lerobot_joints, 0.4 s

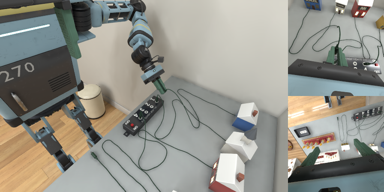R joints 123 17 -71 85 -71 115 -105, 427 -65 1284, 0 1 -100, 0 100 1, 110. L joints 90 87 -110 133 13 -43 -104, 415 374 941, 74 -5 -67, -11 -99 -4, 11. Torso joints 491. Base. Camera 662 -116 1390, -44 59 -67, 79 61 2
{"right_j1.pos": 123.5, "right_j2.pos": 17.3, "right_j3.pos": -70.8, "right_j4.pos": 85.2, "right_j5.pos": -71.5, "right_j6.pos": 115.1, "right_j7.pos": -104.6, "right_grip.pos": 100, "left_j1.pos": 90.5, "left_j2.pos": 87.5, "left_j3.pos": -110.1, "left_j4.pos": 133.2, "left_j5.pos": 12.6, "left_j6.pos": -42.9, "left_j7.pos": -103.7, "left_grip.pos": 10, "t1.pos": 491.2, "forward.pos": 0.0, "left.pos": 0.0, "turn_left.pos": 0.0}

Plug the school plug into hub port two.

{"right_j1.pos": 123.5, "right_j2.pos": 17.2, "right_j3.pos": -70.8, "right_j4.pos": 85.2, "right_j5.pos": -71.5, "right_j6.pos": 115.1, "right_j7.pos": -104.6, "right_grip.pos": 100, "left_j1.pos": 80.8, "left_j2.pos": 87.3, "left_j3.pos": -114.2, "left_j4.pos": 134.0, "left_j5.pos": -34.1, "left_j6.pos": -39.2, "left_j7.pos": -72.0, "left_grip.pos": 0, "t1.pos": 491.2, "forward.pos": 0.0, "left.pos": 0.0, "turn_left.pos": 0.0}
